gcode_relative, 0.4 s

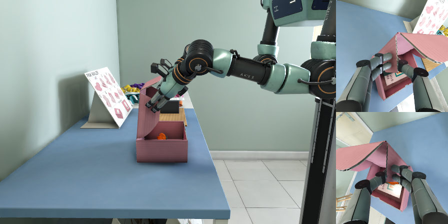R 551 -107 200, 57 53 -63, 33 -85 -41, 1, tips 0 -12 146, 12 6 146, -12 7 146. L 549 111 202, 58 -51 -64, -30 -86 41, 2, tips 0 11 146, 12 -8 146, -12 -8 146. Base. Camera 460 898 373, 5 -97 -24, -100 -5 0

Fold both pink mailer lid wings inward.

T1 G91 G1 X-29.7 Y-0.4 Z-22.0 A0.8 B-15.3 C-0.1 S0.0
T2 G91 G1 X-29.9 Y-0.9 Z-21.9 A0.3 B-15.3 C-0.2 S0.5
